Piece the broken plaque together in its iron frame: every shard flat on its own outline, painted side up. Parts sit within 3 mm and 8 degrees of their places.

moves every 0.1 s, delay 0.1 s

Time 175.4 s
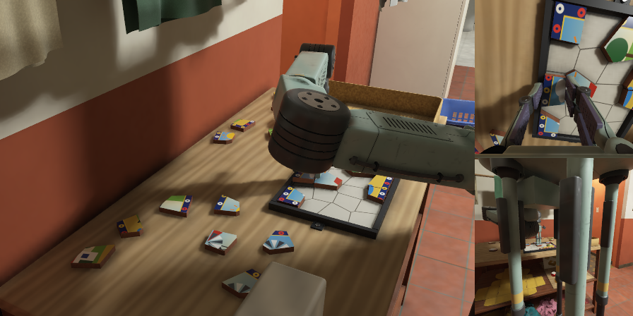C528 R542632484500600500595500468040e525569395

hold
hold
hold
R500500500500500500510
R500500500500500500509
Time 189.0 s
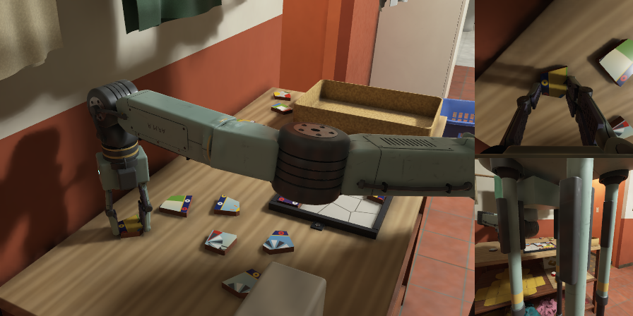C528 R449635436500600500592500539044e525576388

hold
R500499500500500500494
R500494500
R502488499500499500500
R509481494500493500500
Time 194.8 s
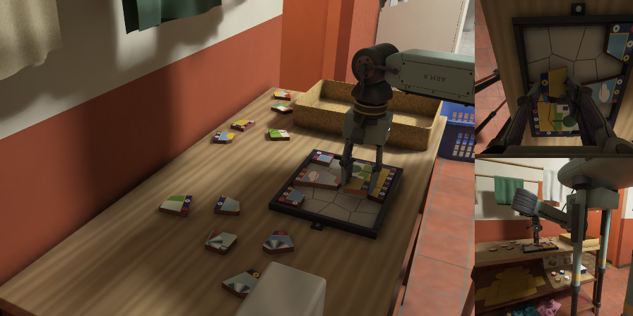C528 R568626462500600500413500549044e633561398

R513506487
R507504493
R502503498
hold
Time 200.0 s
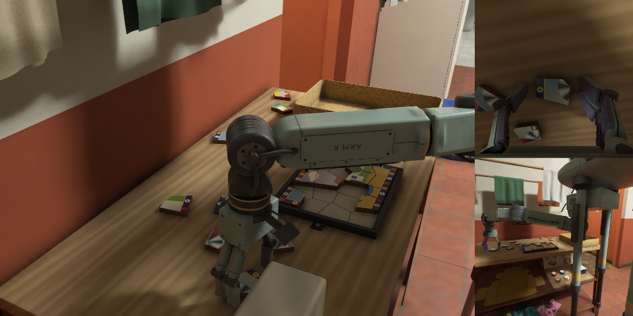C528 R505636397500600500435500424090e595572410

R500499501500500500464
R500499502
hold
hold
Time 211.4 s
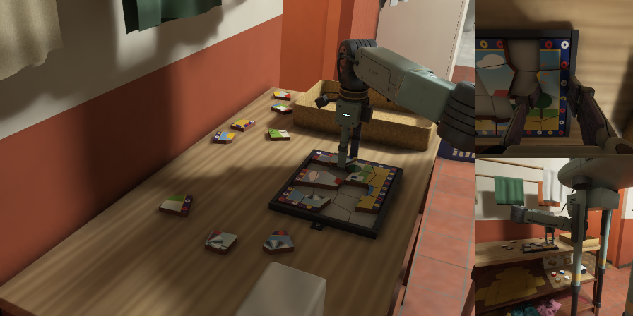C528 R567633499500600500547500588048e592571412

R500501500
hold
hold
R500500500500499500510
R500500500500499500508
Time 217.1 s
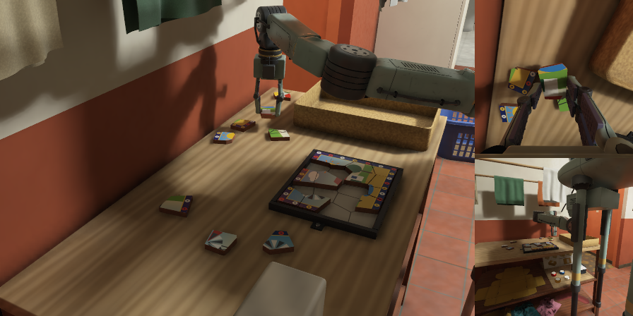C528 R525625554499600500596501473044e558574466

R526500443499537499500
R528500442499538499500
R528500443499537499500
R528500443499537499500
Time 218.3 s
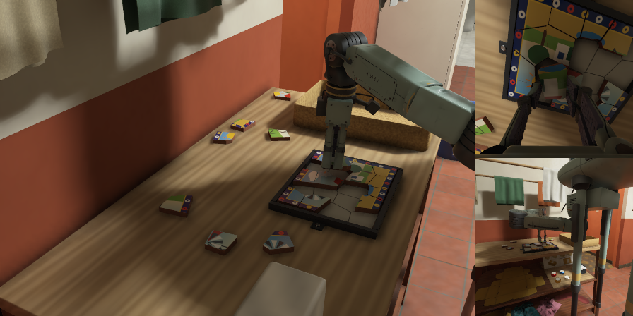C528 R560626481499600500467500405044e607580401

R513507473499518499500
R506506487
R502504497499503500500
hold
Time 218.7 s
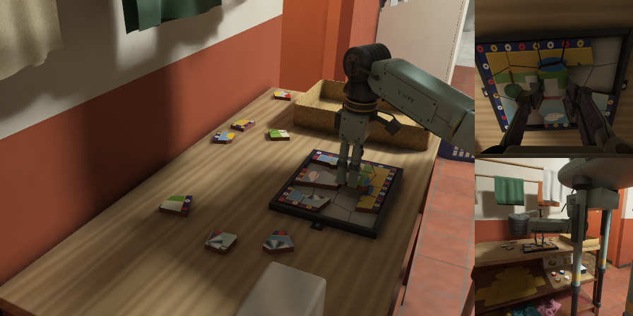C528 R564628471500600500448500415044e615584398

hold
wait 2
R500501500
R500503500
R500505500
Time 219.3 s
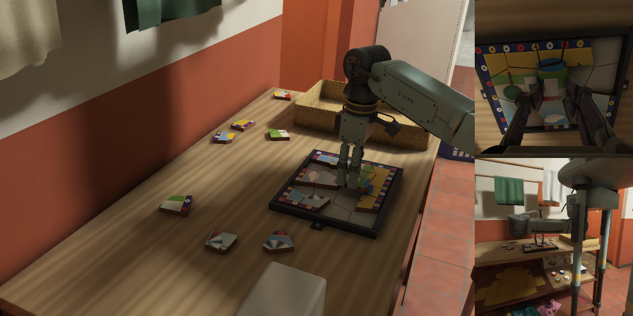C528 R564629471500600500447500415044e615585398

R500505500
R500505500
R501505500
R501504501
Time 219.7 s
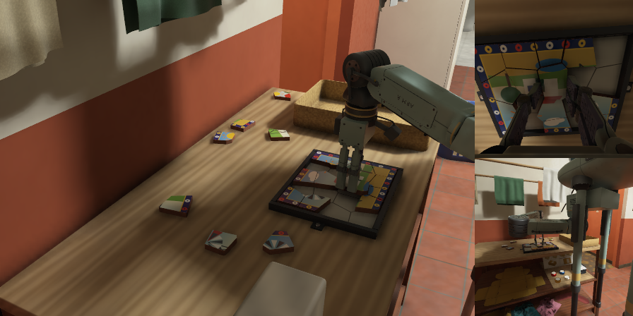C528 R564632471500600500447500415044e615586398

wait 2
R500500500
hold
R500500500500500500510
R500500500500500500508
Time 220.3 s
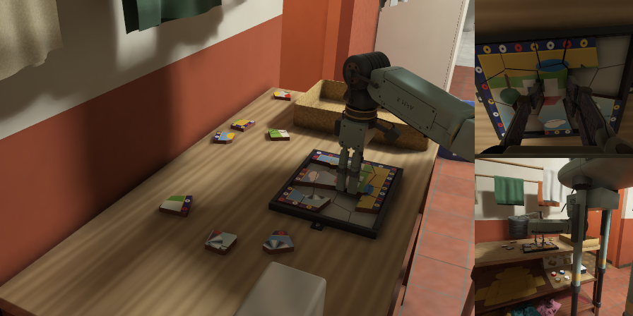C528 R565632471500600500447500415044e615586398

hold
hold
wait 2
R499497500500500500536
R496493503500499500500
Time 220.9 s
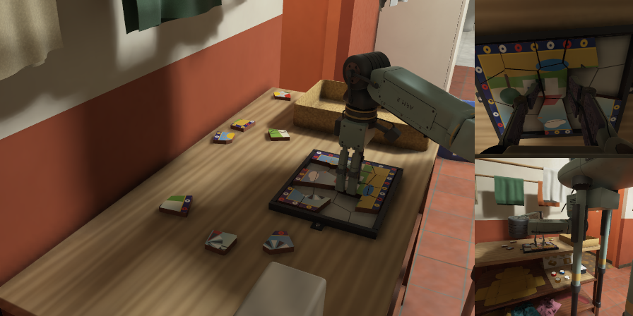C528 R565632471500600500447500415052e615586398

R487490513500498500500
R476490524500496500500
R465493535500494500500
R457497543500493500500
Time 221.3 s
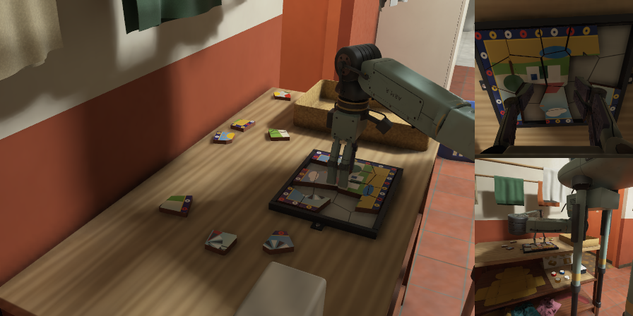C528 R557628478500600500451500413080e601582404

R454500546500493500500
R453500547501492500500
R453500547501492501500
R454500546500492501500
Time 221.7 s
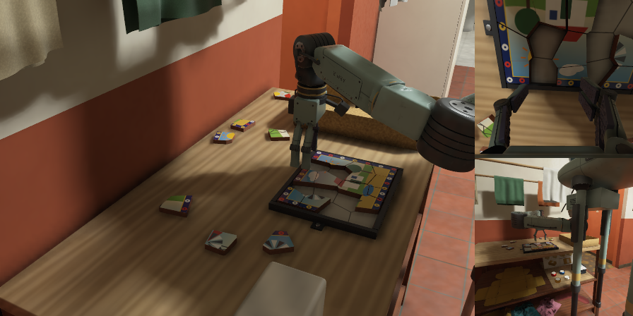C528 R538628497501600500461500408088e580578422

R453501547500492501500
R453501546500492501500
R453501545500492502500
R453501546500493502500
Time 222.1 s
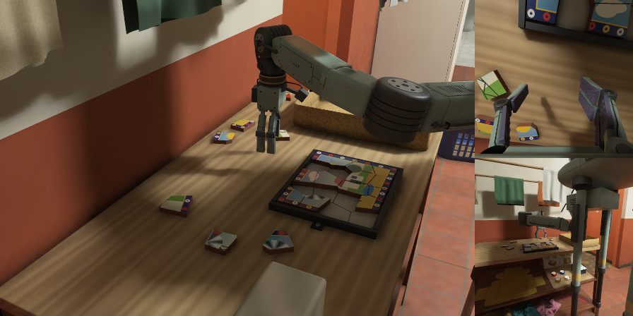C528 R518628517501600499472500404088e565577445

R453505546501493501500
R456509543501493501500
R464514535500494502500
R475517524500495502500
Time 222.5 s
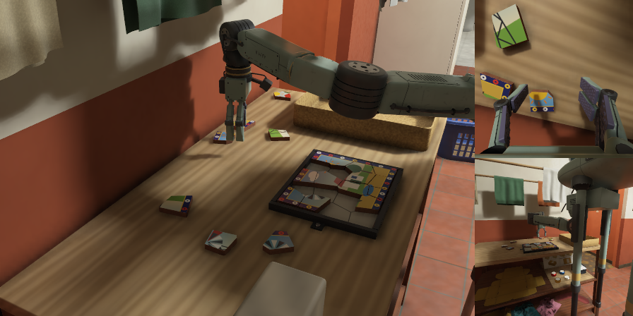C528 R499630536501600500482500402088e557578471

R486515512
R494511504
hold
R499502499
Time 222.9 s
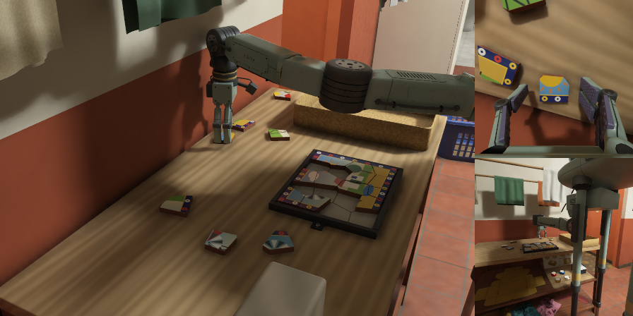C528 R494635541500600500485500401088e556581476

R499501499
R500501499
R500500499500500500461
R500500500
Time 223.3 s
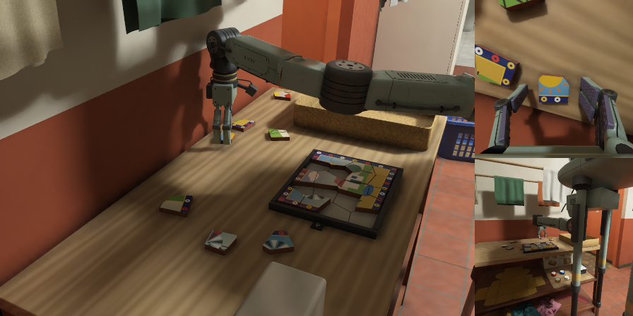C528 R494636541500600500485500401088e556581475

hold
hold
hold
hold
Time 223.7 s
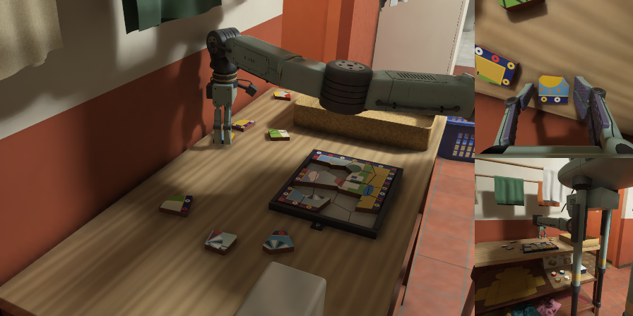C528 R494635541500600500485500401061e556581475

hold
hold
R500499500
R500494500500500500494
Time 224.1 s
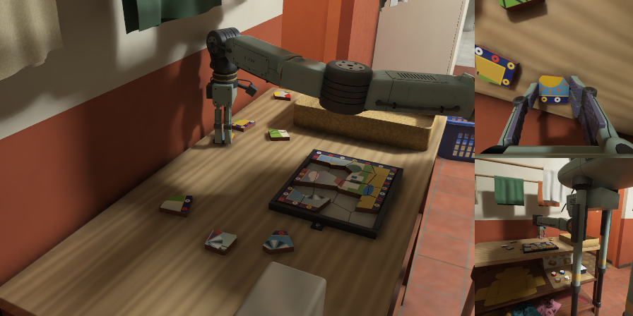C528 R494635541500600500485500401053e556581475

R502488498
R509481492500502500500
R519477485500503500500
R533481473500505500500
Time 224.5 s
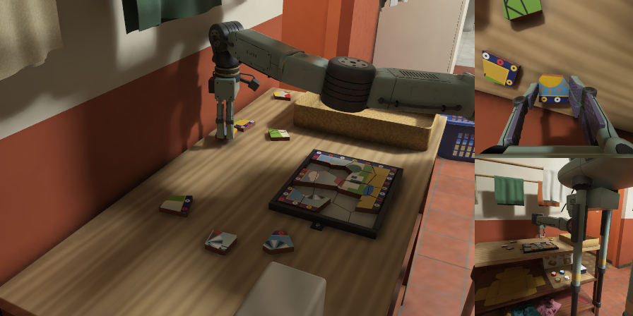C528 R498628537499600500483500402053e557577469

R545489463500507499500
R552495456500508499500
R554498455500509499500
R555500454500509498500
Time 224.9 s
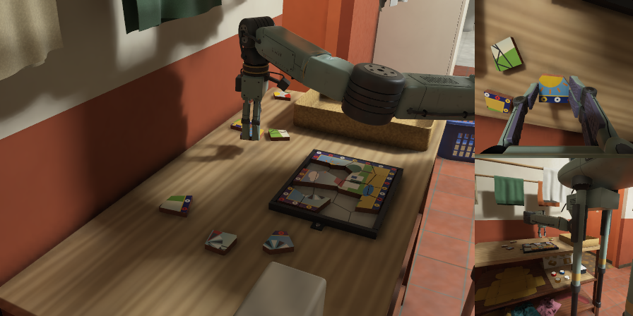C528 R518626520498600500472500404053e566575443

R555500455500509498500e531507446
R555501455500509498500
R553502457499509499500
R543505464499507499500
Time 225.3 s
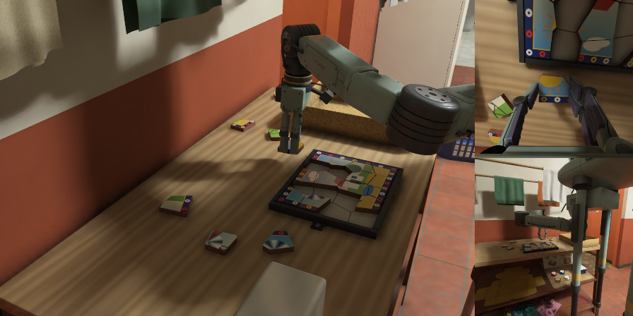C528 R541626502499600500460500408053e581578421

R533507473500505499500
R519507485500503498500
R508506494
R501503499
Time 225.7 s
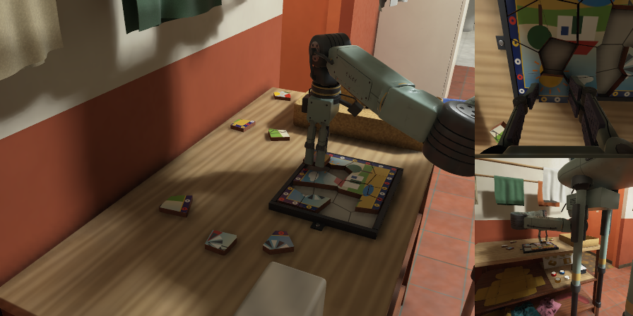C528 R551629495500600500455500411053e588580413

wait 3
R500500500
R500501499
R500503499
R500504500
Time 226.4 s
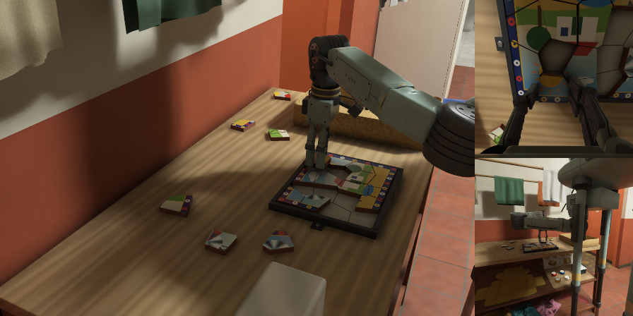C528 R550629494500600500455500411053e589581413

R500505500
R501506500
R501506500
hold
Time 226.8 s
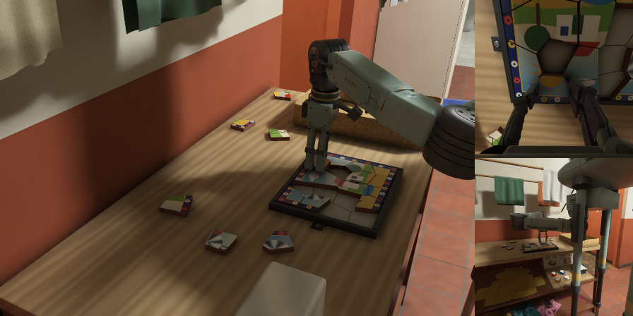C528 R551632494500600500455500411053e589582413

hold
hold
R500500500500499500510
R500500500500499500509
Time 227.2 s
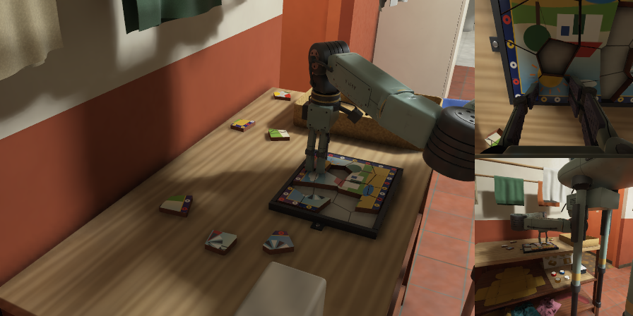C528 R551632494500600500456500410053e589582413

hold
hold
hold
hold
R499497501500500500526
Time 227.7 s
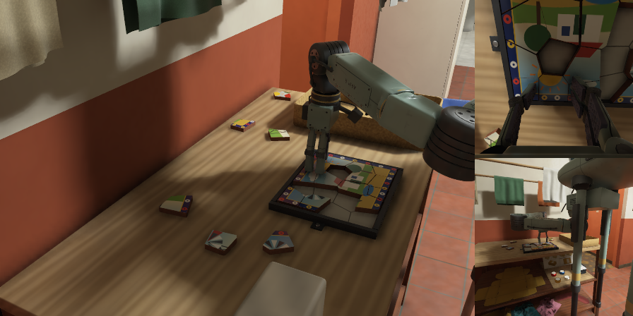C528 R551632494500600500456500410062e589582413

R498494505500498500500
R493491517500493500500
R486490531500487500500
R480493544500481500500
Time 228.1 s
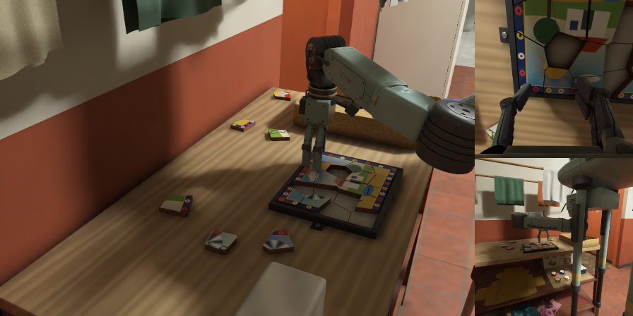C528 R548629501500600500465500406086e583579419

R476497554500476500500
R474499559500474500500
R473500561500473501500
R473501560500473501500
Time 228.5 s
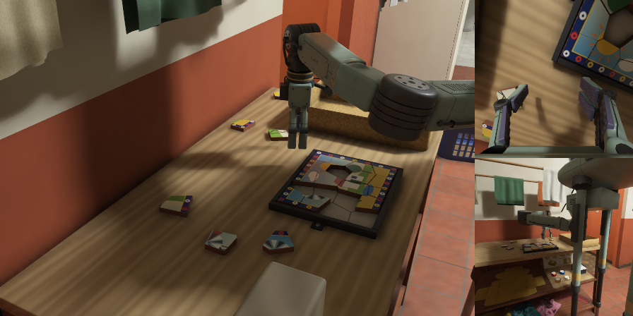C528 R537628525501600500501500400088e567574440

R473500560500474501500
R474500558500474501500
R474500559501474501500
R474501559501474501500
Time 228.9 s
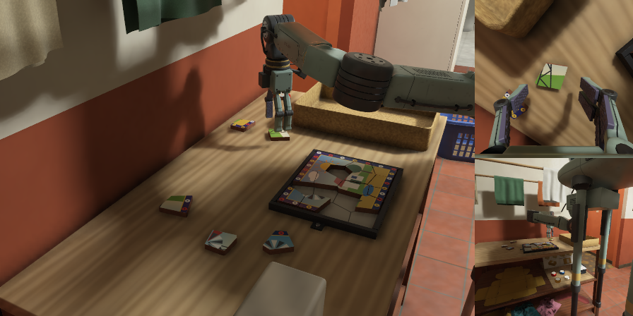C528 R526628550501600499539499408088e558573467

R476501560500474501500
R485500562500473501500
R498501562500474501500
R512501562501473502500
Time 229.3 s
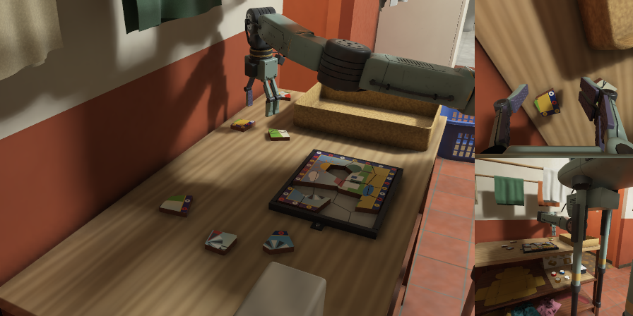C528 R520628576501600499571498429088e558573495

R522501558500474502500
R528500558500474501500
R529501558500474501500
R530505557501474501500
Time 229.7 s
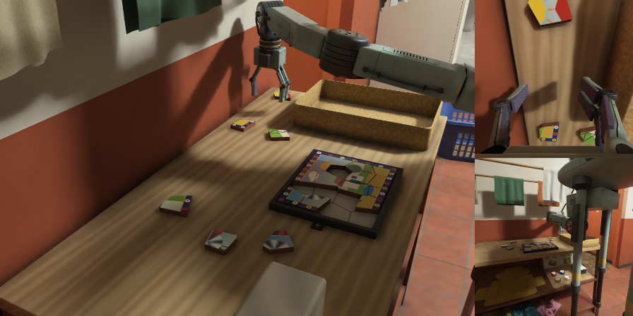C528 R530628601501600499592499461088e564574518

R529508554501475501500
R523513544500480500500
R515515530500486500500
R508514515
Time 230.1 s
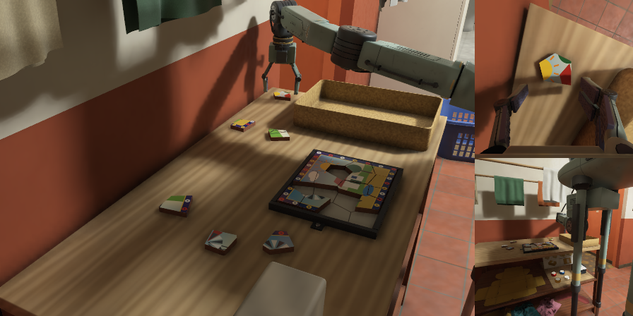C528 R540633620501600499599499490088e575577537

R503510506501497501500
R500505501
R499502500
hold
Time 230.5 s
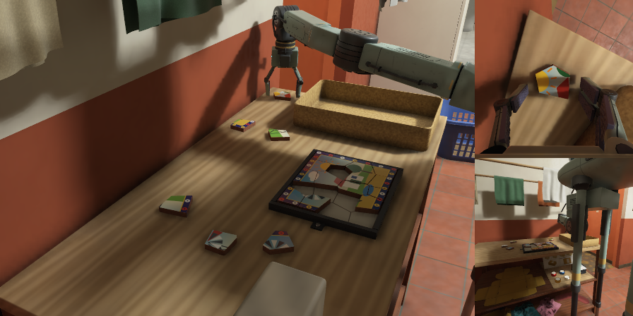C528 R541635621500600500600500493088e575578538

hold
R500500500500501500462
hold
hold
hold
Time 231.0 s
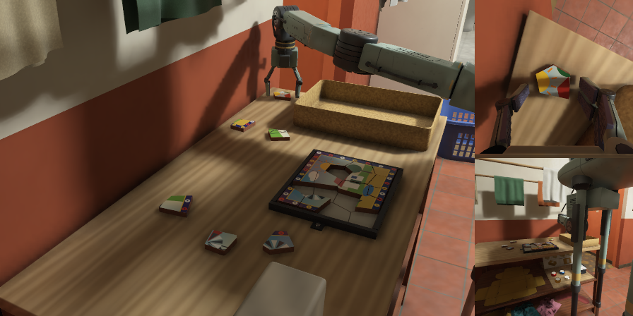C528 R541635621500600500600500492079e575578538

hold
hold
hold
hold
